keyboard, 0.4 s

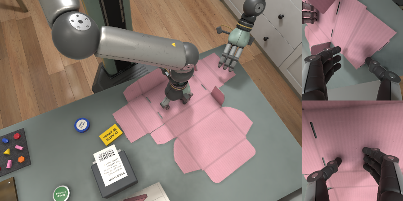R 91 815 371, 1 100 0, 82 0 58, 52, tips 0 -36 145, 23 31 146, 0 34 146, -23 33 147. L 316 795 539, -27 80 -54, 37 60 70, 58, tips 0 40 145, 23 -35 147, 0 -35 147, -23 -35 147. Base. Camera 835, 0 91 42, 100 0 0

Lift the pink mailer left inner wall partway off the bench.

R> z3 index 0 2 0 L> a1 r11 x12 thumb 0 -2 0 B 0 0 -0.1
